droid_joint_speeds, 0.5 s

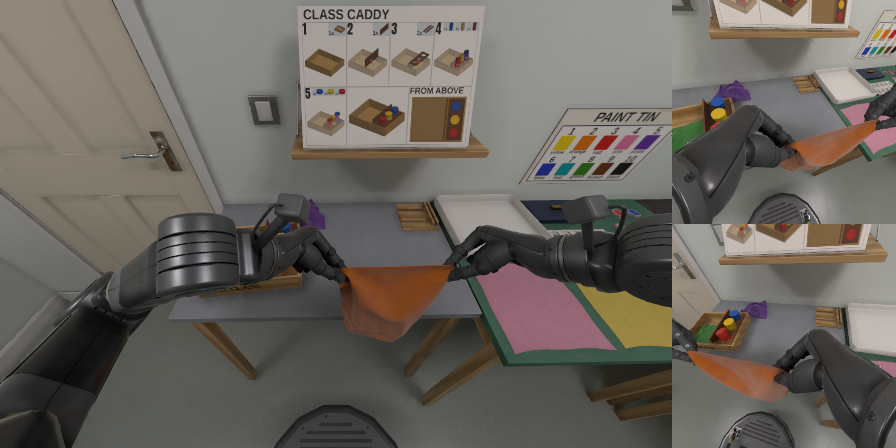R joints 28 97 -20 143 89 -42 73, 324 -197 276, -6 64 -76, 99 -4 -12, 0, tips 14 39 125, 24 47 125, 7 49 126, -10 43 56, -22 42 50. L joints 58 29 -47 144 52 -97 103, 320 -4 277, -10 -64 -76, -99 1 13, 0, tips 16 -39 126, 25 -49 125, 7 -49 127, -10 -43 56, -22 -42 51. Torso joints 297. Base. Head 0 42. Camera 92 -1 612, 72 0 -70, 0 -100 0

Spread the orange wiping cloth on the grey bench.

[0.00, 0.01, -0.02, 0.01, -0.06, 0.03, 0.06, 1.00, 0.000, 0.000, 0.000, 0.000, 0.000, 0.000, 0.000, 0.000, 0.000, 0.000, 0.000, 0.000, 0.000, 0.000, 0.000, 0.00, -0.01, -0.02, 0.01, -0.06, -0.01, 0.02, 1.00, 0.000, 0.000, 0.000, 0.000, 0.000, 0.000, 0.000, 0.000, 0.000, 0.000, 0.000, 0.000, 0.000, 0.000, 0.000, 0.000, 0.000, 0.000, 0.000, 0.00, 0.00]
